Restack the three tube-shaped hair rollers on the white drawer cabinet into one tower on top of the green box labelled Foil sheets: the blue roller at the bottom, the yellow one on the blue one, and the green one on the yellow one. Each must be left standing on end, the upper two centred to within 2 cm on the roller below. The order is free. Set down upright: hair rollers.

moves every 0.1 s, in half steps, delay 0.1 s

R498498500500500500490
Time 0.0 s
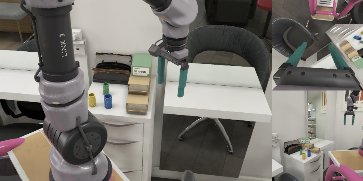C535 R527630444500600500439500579080e459520392

R492502508
R483508520502500498500
R469518539502500496500
R456526557504500496500
R446534571504500496500
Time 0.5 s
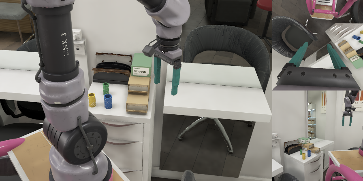C535 R522634450502600501439500579070e459520393

R440536578504500494500
R438538580504500494500
R438536580506500496500
R438536582506500496500
R438538582504500496500
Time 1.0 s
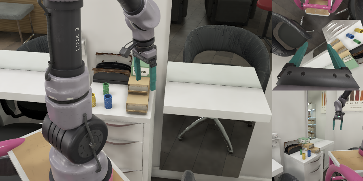C535 R506644471506600504439500579070e464520401

R438538582504500496500
R438538580506500496500
R438536580506500496500
R438538580506500496500
R438540580504500496500
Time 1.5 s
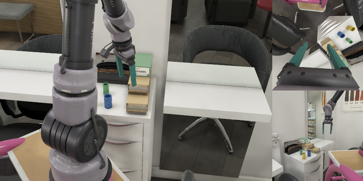C535 R490655494511599508439500579070e472523418

R440540580504500496500
R442542578506500496500
R442548576506498496500
R446554573504498496500
R448562569504500496500
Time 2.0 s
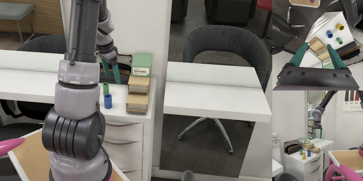C535 R474667515514598511439500579070e472531441

R454568559506500494500
R461576549506500494500
R473572535506500496500
R485564520506500496500
R492548510
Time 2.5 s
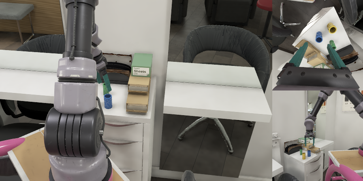C535 R464688529519597515439500579070e461547465

R498532504502500498500
R500516500502500498500
R500506498
hold
R500498498
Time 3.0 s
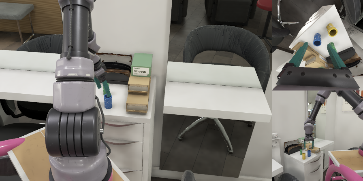C535 R464694530521597516439500579070e458550468

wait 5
R500496498
hold
hold
hold
R502510500
R506524502
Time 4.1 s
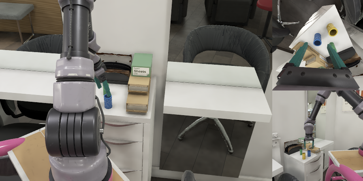C535 R464694530521597516439500579070e458550468

R510544506
R512556508
R512556508
R510546508
R506532506
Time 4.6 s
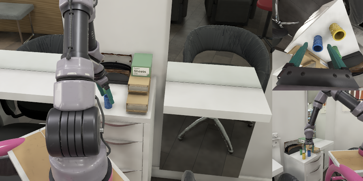C535 R467707532521597516439500579070e456558476

R504520502
R502510500
hold
hold
R498496498500500500460
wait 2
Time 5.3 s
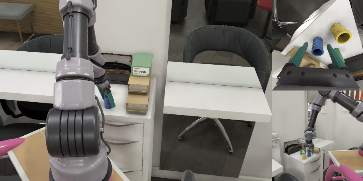C535 R468711533520597516439500579070e455562480

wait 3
R500498498
hold
R500498498500500500490
hold
hold
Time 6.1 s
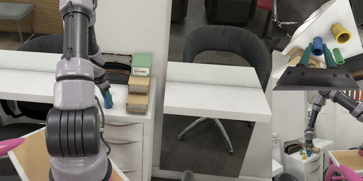C535 R468711533520597516439500579037e455562480

hold
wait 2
R500482500
R502464502
R508440510
R514424518e547458465
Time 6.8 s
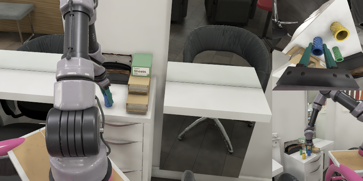C535 R468707533520597516439500579037e456560478

R525412529e555460462
R533412539e553468467
R539418547e547478475
R543422551e541488481
R548426557e538494489
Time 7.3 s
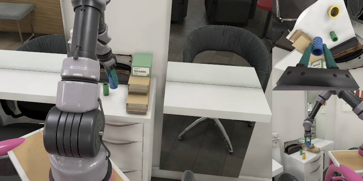C535 R476686542520597516439500579037e469551469

R550432561e534502497
R552436563e532510503
R554440565e530516509
R556450569e529526519
R558462572e527536527
